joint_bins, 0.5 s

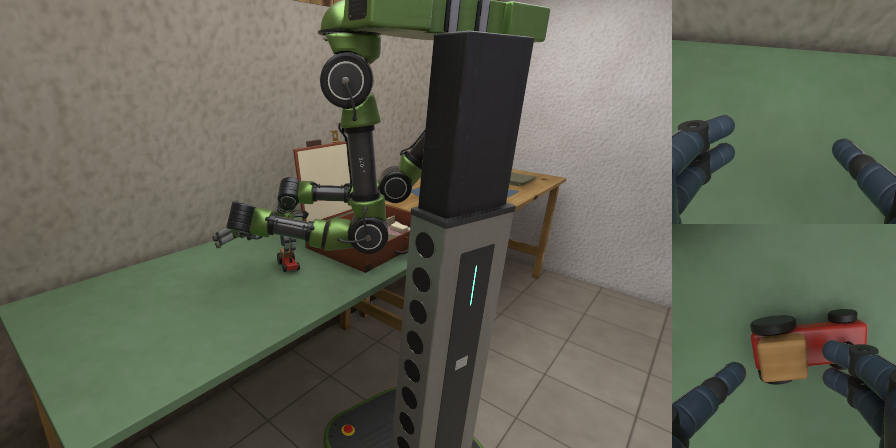R joints -53 28 62 -37 -73 -111, 485 204 73, 0 -1 -100, -98 18 0, 57, tips 0 -38 145, 12 37 147, -12 37 147. L joints 51 -16 114 62 -88 35, 448 416 159, 78 20 -59, 24 -97 -2, 74, tips 0 46 146, 12 -45 147, -12 -45 147. Torso joints 708. Base. Camera -744 781 665, 79 -51 -35, -54 -84 2

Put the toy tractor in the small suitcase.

128 129 118 126 135 134 112 128 127 128 128 128 128 128 128 128 128 128 128 128 128 128 149 128 128 128 128 128 128 128 128 128 128 128 128 128
